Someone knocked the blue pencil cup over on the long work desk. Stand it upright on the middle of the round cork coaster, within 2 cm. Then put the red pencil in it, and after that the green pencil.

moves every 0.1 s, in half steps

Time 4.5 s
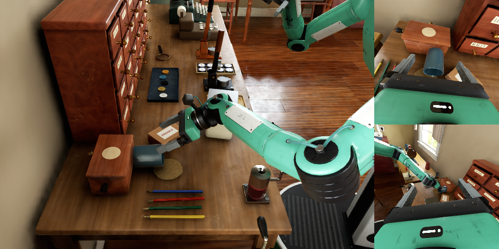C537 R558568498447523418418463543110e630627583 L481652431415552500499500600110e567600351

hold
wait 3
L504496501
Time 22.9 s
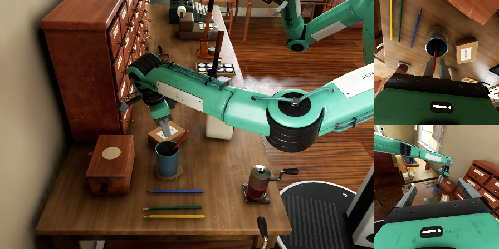C537 R558568498447523418418463543110e630627583 L488642424519598507469500595015e554586367

L520510454493508534500
L521514457495508535500
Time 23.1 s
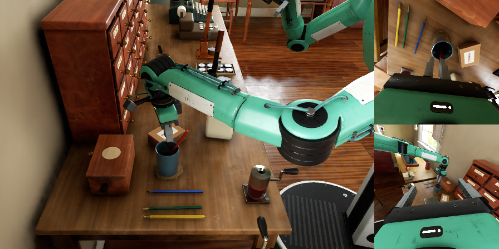C537 R558567498447523418418463543110e630627583 L489643419507600504472498596015e558585357

L522516459495508535500
L521518457493508534504
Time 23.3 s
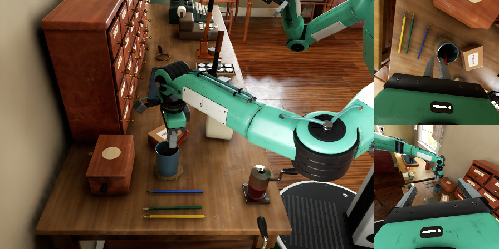C537 R558568498447523418418463543110e630627583 L492645415493600502475496597015e563586349

L521522457493508534500
L521524457492506536500
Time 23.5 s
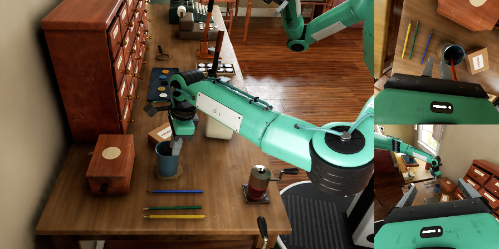C537 R558568498447523418418463543110e630627583 L494647410481598500479496598019e568586342

L521526457492506536500
L520528459493508534500
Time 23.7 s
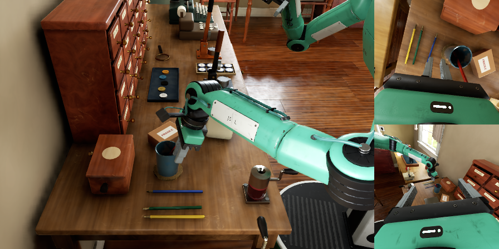C537 R558568498447523418418463543110e630627583 L496650405468595497482496598019e573587335

L520532459493508534500
L522538459495508535500
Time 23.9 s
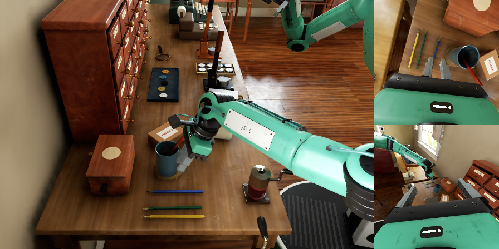C537 R558567498447523418418463543110e630627583 L498654401456590496485497599019e578587330

L522542459494508536500
L522542459492508536500
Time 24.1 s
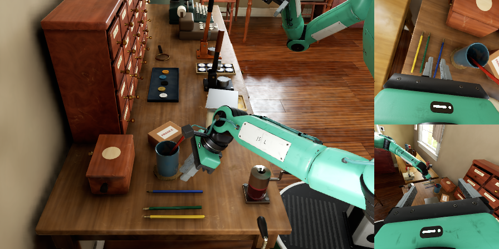C537 R558567498447523418418463543110e630627583 L500659396444583496489497599019e584588325

L522542461493508534500
L518538464495506530500
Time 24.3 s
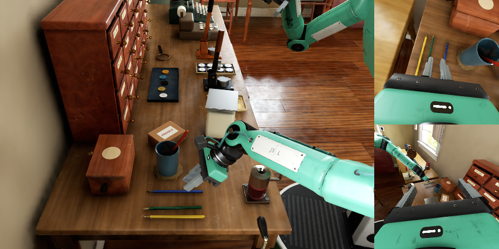C537 R558567498447523418418463543110e630627583 L502663392434575496492498600019e589590322

L515530472495506524500
L512518481495504517500
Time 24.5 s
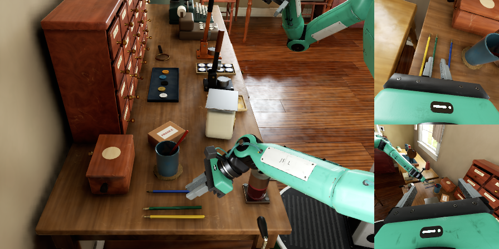C537 R558567498447523418418463543110e630627583 L504667389427569496494499600019e592591320

L507508492
hold
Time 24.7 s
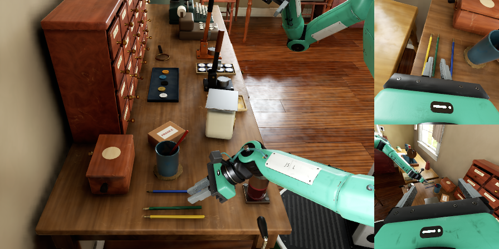C537 R558567498447523418418463543110e630627583 L505668387425566496495500600019e593592320

hold
hold
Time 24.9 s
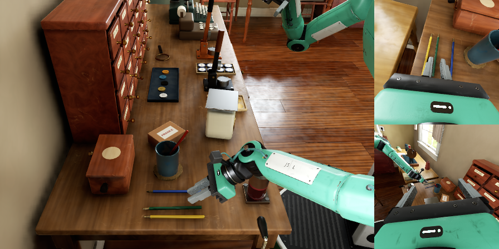C537 R558568498447523418418463543110e630627583 L505668388425566496495500600019e593592320

L490514498
L477532498
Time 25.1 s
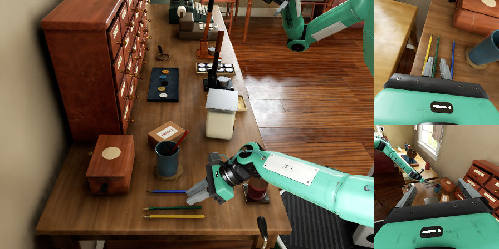C537 R558567498447523418418463543110e630627583 L503671387425566496495500600019e593593321

L478538500
L487534501
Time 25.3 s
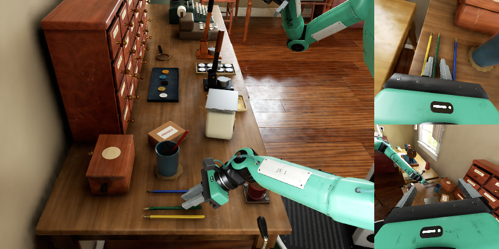C537 R558568498447523419418463543110e630627583 L500675387425566496495500600019e592595323

L496528500
L502522501
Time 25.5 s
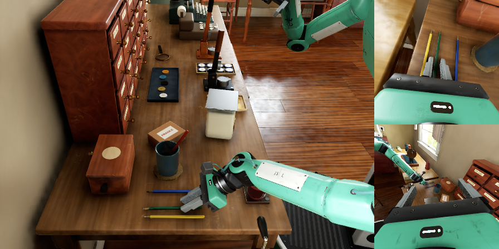C537 R558568498447523418418463543110e630627583 L500678387425566496495500600019e591597324

L502512501
hold
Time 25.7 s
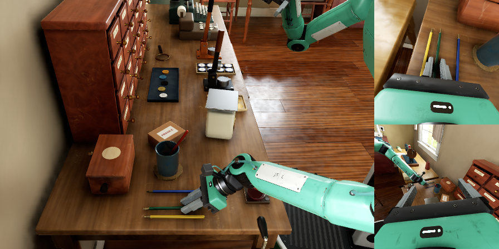C537 R558567498447523418418463543110e630627583 L500679387425566496495500600019e591598324

hold
L502500501500500500481
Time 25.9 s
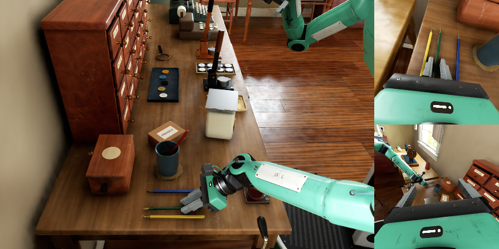C537 R558567498447523419418463543110e630627583 L500679387425566496495500600019e591598324

hold
L501500503
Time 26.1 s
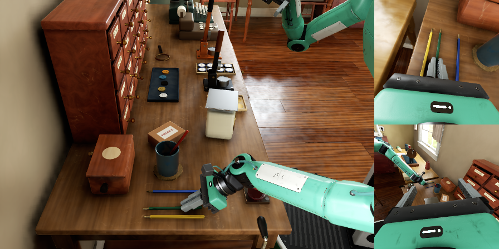C537 R558568498447523419418463543110e630627583 L500679387425566496495500600006e591598324

hold
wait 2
L504480501500500494500
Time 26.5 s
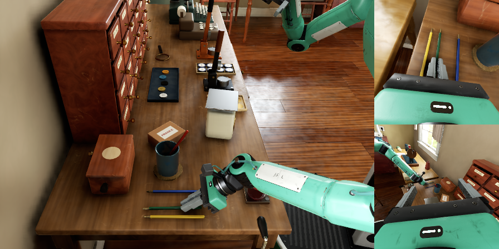C537 R558568498447523419418463543110e630627583 L500679387425566496495500600006e591598324

L503458503503498488500
L502430507505494481500
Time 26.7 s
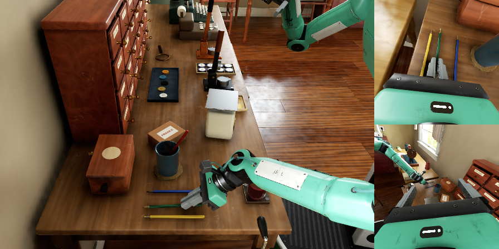C537 R558568498447523419418463543110e630627583 L500675387428569496494500600006e590595323

L502414516506490472500
L502408529508490469500
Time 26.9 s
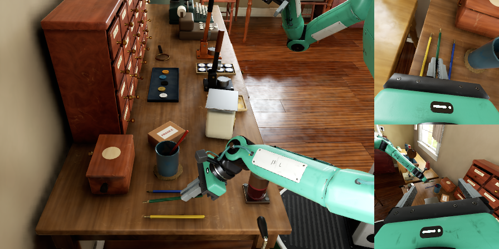C537 R558567498447523419418463543110e630627583 L500667389435576495491498600006e589590322

L500412539509490467500
L500416543509490465500e456468524
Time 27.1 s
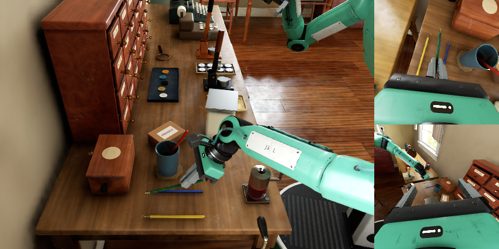C537 R558567498447523418418463543110e630627583 L500657393445583496486496599006e585587324

L500418545508490464500
L500422545508490464500
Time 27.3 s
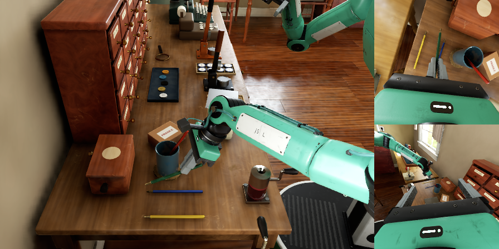C537 R558567498447523419418463543110e630627583 L500649397456590496482495598006e580583327

L501426548509488465500
L501432548509488467500
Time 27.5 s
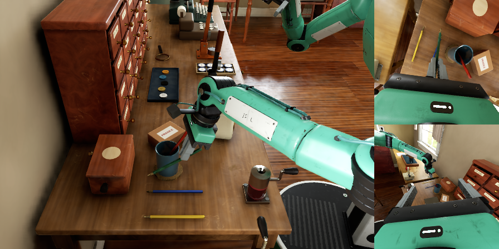C537 R558568498447523418418463543110e630627583 L499641402469595498477495597006e575582331

L501436548509490467500
L500444549509490467500
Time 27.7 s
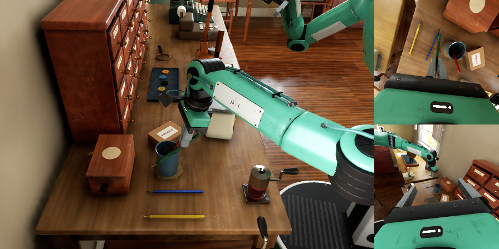C537 R558568498447523419418463543110e630627583 L499634407481598500473495596006e570580336

L499450551509488465500
L499462551508488464500
